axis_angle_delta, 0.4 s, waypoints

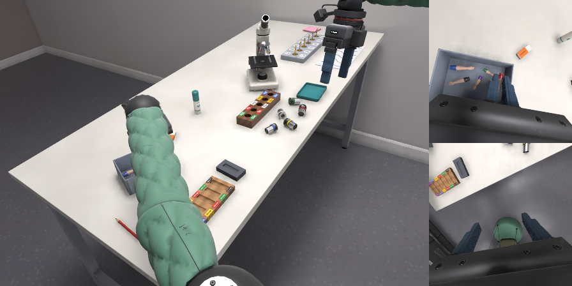R 807 -283 279, -3 22 -98, -2 -98 -22, 85. L 1167 61 89, 45 -28 -85, -28 -95 16, 9. Camera 497 421 641, 59 -53 -61, -71 -70 -8

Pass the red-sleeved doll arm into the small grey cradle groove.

right position: 5.4 5.0 -3.6; rotation: 0.99 0.07 -0.13 15.6; gripper: 7.0
left position: -2.9 -1.0 3.4; rotation: -0.94 0.25 0.24 15.5; gripper: 0.7
